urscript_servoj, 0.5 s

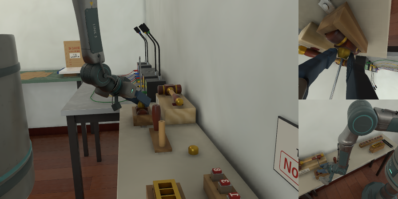R joints -7 75 98 18 -50 -3, 722 27 895, 83 -13 -55, 16 99 0, 32. Torso joints 407. Base. Camera -140 -510 1155, 84 48 -24, 49 -87 -3
servoj([-0.1246, 1.3095, 1.7106, 0.3113, -0.8808, -0.0459])
rq_move(165)
set_torso([0.407])
set_base([0.000, 0.000, 0.0000])

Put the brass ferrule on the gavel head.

servoj([-0.1289, 1.3045, 1.7239, 0.3145, -0.8872, -0.0447])
rq_move(130)
set_base([0.000, 0.000, 0.0001])
